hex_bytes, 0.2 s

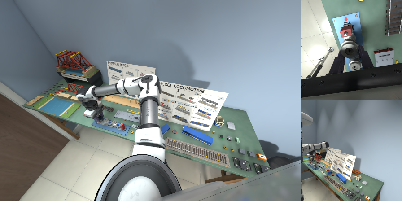R -354 596 389, -1 100 0, 27 0 96, 35. Base. Camera 674, 0 73 68, 100 0 0

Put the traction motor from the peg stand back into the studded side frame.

7FC7F883D800800800FFF800800800
